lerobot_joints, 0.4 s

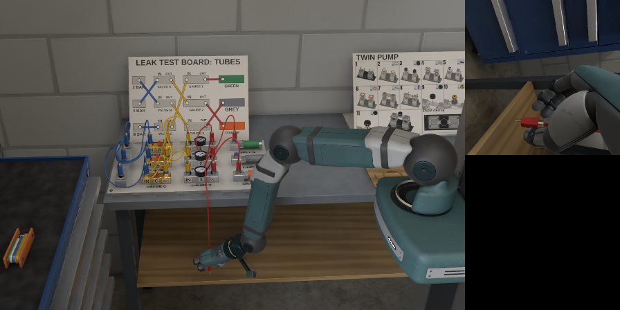R joints 32 93 79 -42 -48, 545 -323 566, 6 -57 -82, 100 7 2, 26, tips 15 27 124, 24 67 126, 6 68 125. Torso joints 661. Base. Camera 568 1035 1797, -6 -85 -52, -100 7 0
{"j1.pos": 32.2, "j2.pos": 93.1, "j3.pos": 78.6, "j4.pos": -41.6, "j5.pos": -48.1, "grip.pos": 27, "thumb_x.pos": 14.8, "thumb_y.pos": 26.6, "thumb_z.pos": 124.3, "index_x.pos": 23.8, "index_y.pos": 67.5, "index_z.pos": 125.8, "middle_x.pos": 6.1, "middle_y.pos": 67.6, "middle_z.pos": 125.3, "t1.pos": 660.6, "forward.pos": 0.0, "left.pos": 0.0, "turn_left.pos": 0.0}

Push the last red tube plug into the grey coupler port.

{"j1.pos": 32.6, "j2.pos": 94.8, "j3.pos": 75.9, "j4.pos": -40.8, "j5.pos": -48.0, "grip.pos": 27, "thumb_x.pos": 15.0, "thumb_y.pos": 26.6, "thumb_z.pos": 124.3, "index_x.pos": 23.8, "index_y.pos": 67.4, "index_z.pos": 125.8, "middle_x.pos": 6.8, "middle_y.pos": 68.3, "middle_z.pos": 125.6, "t1.pos": 660.6, "forward.pos": 0.1, "left.pos": 0.0, "turn_left.pos": 0.0}
